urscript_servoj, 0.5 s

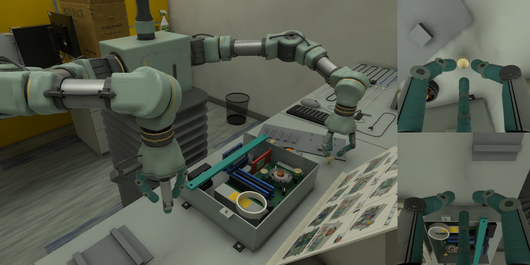R joints 115 51 -109 101 -109 106 42, 491 -303 187, 0 0 -100, -87 49 0, 32, tips 0 -24 147, 21 12 147, -21 12 147. L joints 99 35 -118 62 -98 87 10, 617 326 56, 0 0 -100, 98 21 0, 28, tips 0 21 147, 19 -11 147, -20 -11 147. Torso joints 311. Base. Camera 833 -525 587, -62 59 -51, 70 72 -2
servoj([2.0094, 0.8939, -1.9088, 1.7541, -1.8958, 1.8528, 0.7325]) # right
rq_move(197) # right
set_thumb([0.000, -0.024, 0.147]) # right
set_index([0.021, 0.012, 0.147]) # right
set_middle([-0.021, 0.012, 0.147]) # right
servoj([1.7242, 0.6128, -2.0550, 1.0894, -1.7147, 1.5245, 0.1670]) # left
rq_move(206) # left
set_thumb([0.000, 0.021, 0.147]) # left
set_index([0.019, -0.011, 0.147]) # left
set_middle([-0.020, -0.011, 0.147]) # left
set_torso([0.311])
set_base([0.000, 0.000, 0.0000])

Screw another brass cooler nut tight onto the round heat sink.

servoj([1.6749, 0.6130, -2.0467, 1.0856, -1.7203, 1.4772, 0.1893]) # left
rq_move(199) # left
set_thumb([0.000, 0.023, 0.147]) # left
set_index([0.021, -0.012, 0.147]) # left
set_middle([-0.021, -0.012, 0.147]) # left
set_base([0.000, 0.000, -0.0001])
